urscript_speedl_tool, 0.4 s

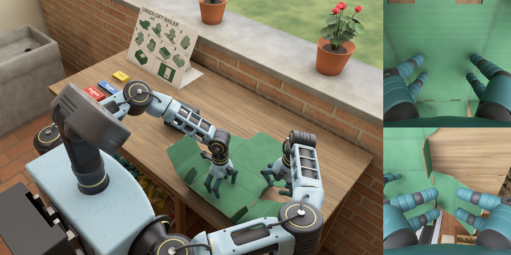R 280 922 676, -13 99 1, 71 10 -70, 23, tips 19 -19 109, 19 19 109, -19 20 109, -19 -20 109. L 108 1027 766, 9 99 -7, 70 -1 71, 73, tips 19 45 131, 19 -44 129, -19 -43 131, -19 43 131. Base. Camera 1045, 0 69 72, 100 0 0

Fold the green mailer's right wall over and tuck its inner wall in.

speedl(in_tool([0.086, -0.091, 0.115, -0.06, -0.03, 0.00]), a=5) # right
rq_move(204) # right
set_thumb([0.000, 0.000, 0.000]) # right
set_index([0.000, 0.000, 0.000]) # right
set_middle([0.000, 0.000, 0.000]) # right
set_ring([0.000, 0.000, 0.000]) # right
speedl(in_tool([0.000, 0.001, 0.001, 0.00, 0.00, 0.00]), a=5) # left
rq_move(96) # left
set_thumb([0.000, 0.000, 0.000]) # left
set_index([0.000, 0.000, 0.000]) # left
set_middle([0.000, 0.000, 0.000]) # left
set_ring([0.000, 0.000, 0.000]) # left
set_base([0.000, 0.000, 0.000])
